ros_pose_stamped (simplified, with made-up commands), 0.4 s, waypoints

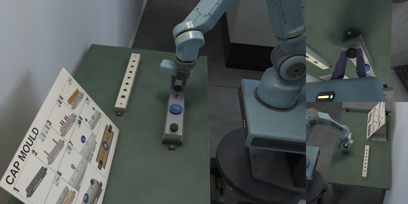R 438 152 74, 0 0 -100, -98 18 0, 24. Camera 470 983 724, 6 -75 -66, -99 -12 5
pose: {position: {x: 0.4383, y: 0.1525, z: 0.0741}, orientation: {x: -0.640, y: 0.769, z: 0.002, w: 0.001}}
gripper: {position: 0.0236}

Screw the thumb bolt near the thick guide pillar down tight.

pose: {position: {x: 0.4447, y: 0.1607, z: 0.0730}, orientation: {x: -0.231, y: 0.973, z: 0.001, w: 0.002}}
gripper: {position: 0.0000}
